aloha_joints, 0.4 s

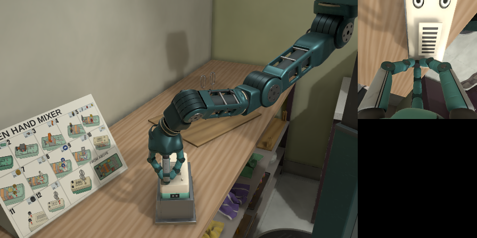R joints -94 63 39 -36 -84 -116, 105 617 144, 0 1 -100, -88 -47 0, 12, tips 0 -15 152, 12 7 152, -12 7 153. Torso joints 665. Base. Camera -552 998 702, 75 -49 -45, -55 -84 -1
[-1.634, 1.096, 0.683, -0.629, -1.464, -2.030, 0.08, 0.000, -0.015, 0.152, 0.012, 0.007, 0.152, -0.012, 0.007, 0.153, 0.665, 0.000, 0.000, 0.000]

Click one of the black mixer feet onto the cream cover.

[-1.634, 1.096, 0.684, -0.629, -1.465, -2.031, 0.12, 0.000, -0.017, 0.152, 0.015, 0.008, 0.152, -0.013, 0.008, 0.153, 0.665, 0.000, 0.000, 0.000]
